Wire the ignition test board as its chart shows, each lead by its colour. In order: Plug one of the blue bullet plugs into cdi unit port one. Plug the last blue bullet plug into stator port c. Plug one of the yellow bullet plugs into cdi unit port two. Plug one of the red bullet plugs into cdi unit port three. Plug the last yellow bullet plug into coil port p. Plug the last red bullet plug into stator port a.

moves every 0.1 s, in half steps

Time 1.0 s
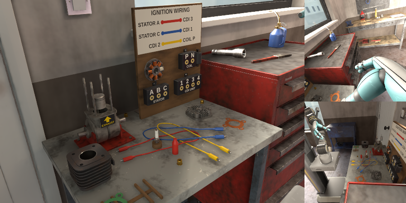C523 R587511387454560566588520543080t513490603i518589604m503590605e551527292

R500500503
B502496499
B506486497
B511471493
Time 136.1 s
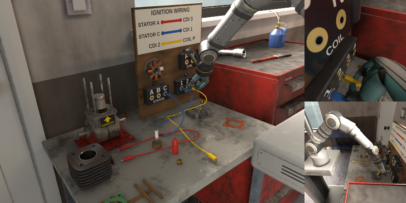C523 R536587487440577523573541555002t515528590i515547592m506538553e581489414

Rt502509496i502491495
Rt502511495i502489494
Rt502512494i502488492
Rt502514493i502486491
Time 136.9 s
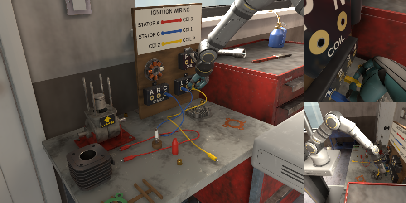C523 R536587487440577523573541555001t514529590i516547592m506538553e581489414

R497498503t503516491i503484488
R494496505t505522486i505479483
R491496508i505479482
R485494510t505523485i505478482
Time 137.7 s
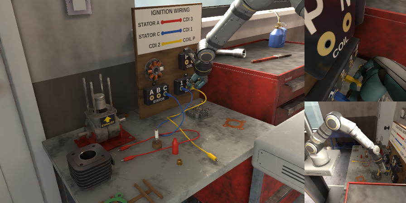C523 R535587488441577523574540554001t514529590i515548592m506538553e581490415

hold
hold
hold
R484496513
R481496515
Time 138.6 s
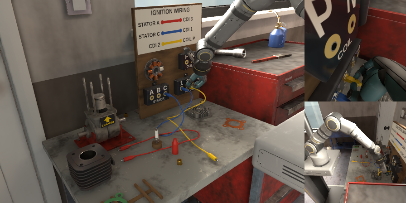C523 R534587489441577523574541554000t513530589i515548592m506538553e582491416

hold
hold
R494498505
R503498497
R506500495
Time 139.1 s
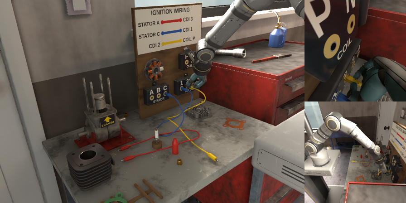C523 R534587489440577523573541555000t514530590i515548593m506538553e582491416

hold
Rt504522485i506477481
R502498499t503521486i505478483
Rt502517489i504481487
Rt503520487i505480484
Rt501511494i502488493
R498498501t501500500i500499500
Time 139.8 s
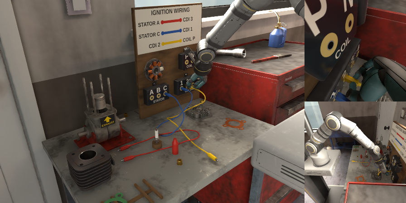C523 R535587489440577523573541555001t515530590i516548593m506538553e582490415

Rt500499500i499501500
Rt500498500i498501499
R498498501t500498500i499502499
Rt500497500i500502499
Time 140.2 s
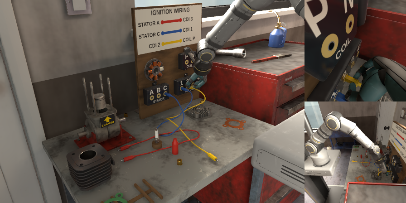C523 R535587489440577523573541555004t515527590i515551593m506538553e582490415

Rt500494500i500507499m500499504
Rt500496500m500500505
Rt500498500i500504499m500500505
Ri499500500m500500505
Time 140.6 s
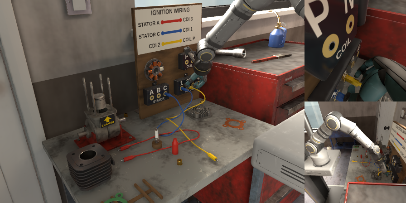C523 R535587489440577523573541555011t515523590i515557592m506537557e582490415

R504496499i500499500m500500505
R509490498i500499500m500499504
R518480493
R529470484
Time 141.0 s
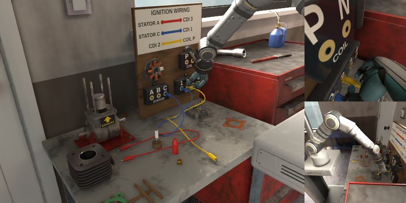C523 R536585488440576523573541555010t514523590i515556592m506536562e583489415

R537462463500498500500
R542452435503494500500
R534454421506490501500
R516468428507488499500
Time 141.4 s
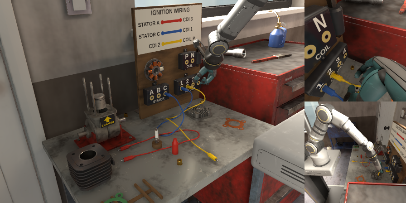C523 R541579480439576523572540557010t514523590i515556592m506536562e586480407

R497484446507488499500
R486496460507488499500
R481498464507486499500
R483504463507486499500e471494464
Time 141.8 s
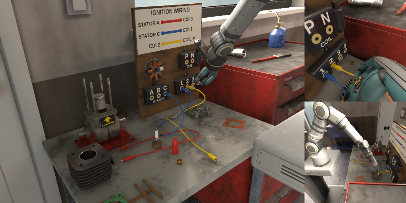C523 R540577472438575522567537565010t514523590i515556592m506536562e585477400

R482502465507486499500e448498442
R482502465507488499500e425504424
R478500464508486501500
R471498461511482501500
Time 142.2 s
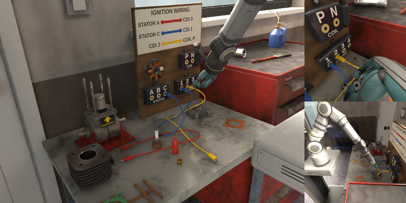C523 R537578465436574520562534571010t514523590i515556592m506536562e576477390

R464496459516476500500e399546379
R458492457518472500500e413554383
R455492457520472502500e433554395
R447496450523466502500e445558400
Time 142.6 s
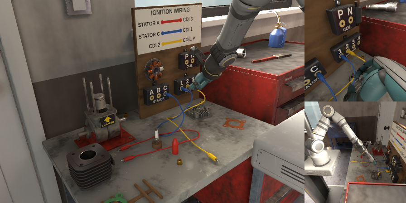C523 R530577458433573517551528582010t514523590i515556592m506536562e561484372

R429504432527452501500e452566397
R407510414533436499500e457580390
R391514401535426495500e464586393
R383516397532422492500e476582406
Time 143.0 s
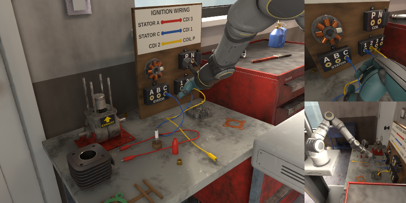C523 R516579445430572506521512597010t514523590i515556592m506536562e554496356

R381520398527420489500e484568430
R381524398520422486500e491552454
R381526395514426486500e494536474
R385530393509434485500e496526480
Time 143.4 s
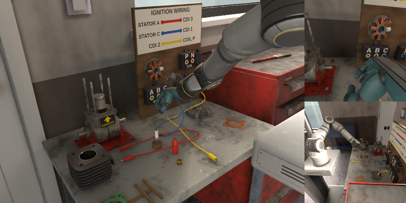C523 R499582430436576489484501599010t514523590i515556592m506536562e552505346

R392536389507444487500e499522480
R412548389504456489500e500530474
R446568392e503546459
R477580411500486497500e503562453
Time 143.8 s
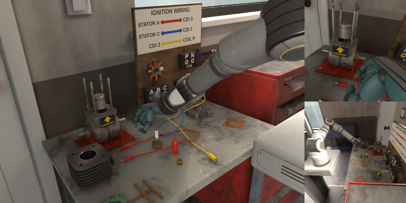C523 R484591409447581475457500590010t514523590i515556592m506536562e552510342

R494582438e501564460
R496568467e498556476
R497542487e497536490
hold
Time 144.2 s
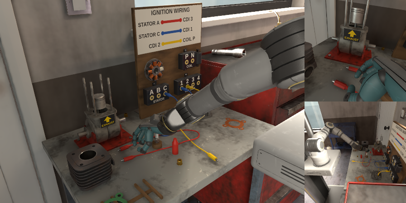C523 R483601403448581474456500590010t514523590i515556592m506536562e552519337

hold
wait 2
R498500501
R494500499500502500500
R490500498
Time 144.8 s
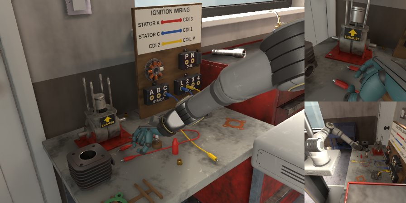C523 R482602403447581474456500590010t514523590i515556592m506536562e552520337

R487500497502502499500
R486500496
R486500496500500497500
R486502496500500497500
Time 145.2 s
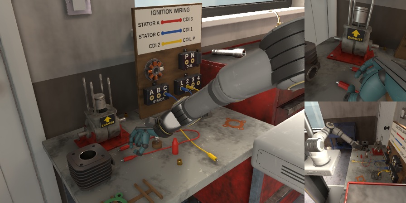C523 R480602402448582475457500590010t514523590i515556592m506536562e552519337

R489506496
R490510498500502497500
R493512498
R494512499
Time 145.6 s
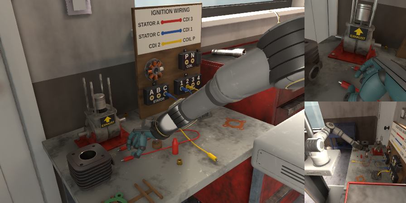C523 R478604401449582476458500591010t514523590i515556592m506536562e551519338

R493512498502500499500
R493512498
R496514501
R498514501
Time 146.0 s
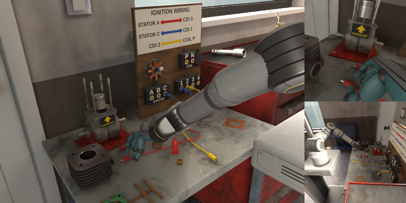C523 R477606401449583476458500591010t514523590i515556592m506536562e551521339

R501514502
R501514502e499520496
R501514502
R500514500
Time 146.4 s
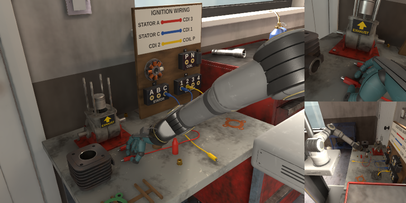C523 R477608401449583476457500591010t514523590i515556592m506536562e550523338

R501516502
R500514500
R501498502
Rt499500501
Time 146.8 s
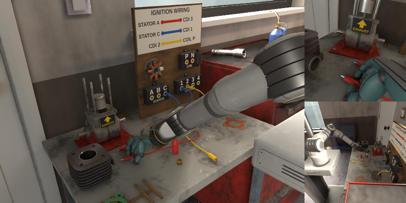C523 R478609401449583476457500590010t515523590i515555591m506536562e550525338

Ri499500501m499501501
Rt499500501
hold
hold
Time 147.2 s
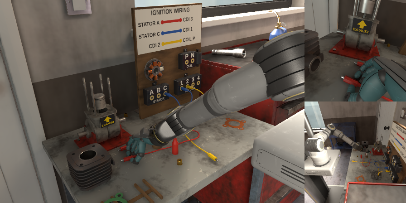C523 R478609401449583476457500591010t515524591i514556592m505537563e550524338

Rt500505500i501495500
R500500500
Ri501495500
Ri500495500m501500500
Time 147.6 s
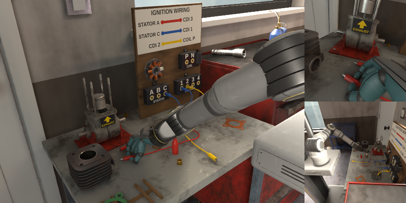C523 R478609401449583476458500591004t515528591i515551592m505537563e550524338

Rt500499500i500495500
Rt500499499i500498499
Rt501506496i502493495m500500498
Rt501513493i502489492m500500497
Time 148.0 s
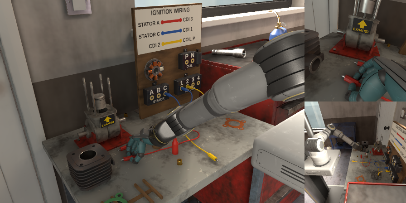C523 R477609401449583476458500591002t515527590i516548591m506537562e550524338

R500496503i502489493
R500488503t501510496i500491496m500500497
R501476502t502506498i497494498m500500497
R501464502
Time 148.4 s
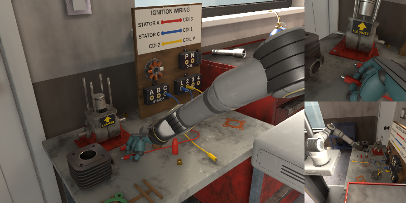C523 R477607401449583476458500591001t514528590i515548591m506537558e550523338

R501454502m500500497
R501444502e511450501
R501448502
R503462503m500500498
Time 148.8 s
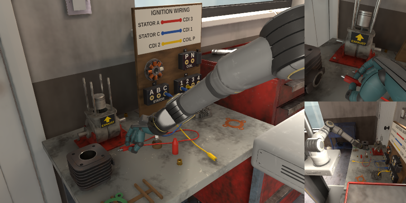C523 R477600401449583476457500591002t515528590i515548592m506537556e552515339

hold
hold
Rm500501498
hold
R501498502
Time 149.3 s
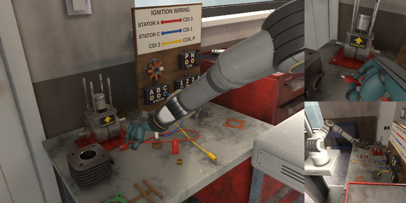C523 R478597401449583476458500591002t515528590i515548592m506538553e552513339

R507484502t502507497
R515464506t502509496i502492496
R530436514
R547410523e535418508
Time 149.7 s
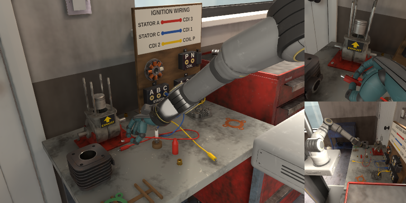C523 R480591402449583476458500591002t515529590i517548592m506538553e554509339

R566396534e546406512
R585396542i500491495e554402516
R603410553t502511495i501489494e553410524
R613428563499502498500t502513494i502487493e548422528
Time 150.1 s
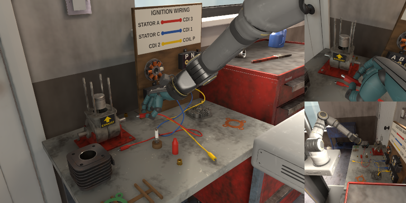C523 R493575409449583477458500591002t515529590i515547592m506538553e561494341

R620448575495514497500t502515493i503486492e543434534
R621462582491530495500t502516491i503485490e540440540
R617478593485548494500t503518489i504484488e536444551
R613490601482560494500e531448560
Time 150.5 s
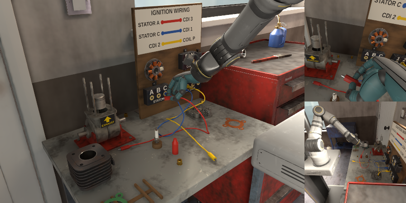C523 R510570420448583480469504595001t515529590i516547592m506538553e568484347

R608500608479570494500t502516491i503484489e526452574
R604506612478576495500e529454590
R594512606477576498500t502515492i503486490e537454606
R585516601477572500500t502517491i503484489e547456619
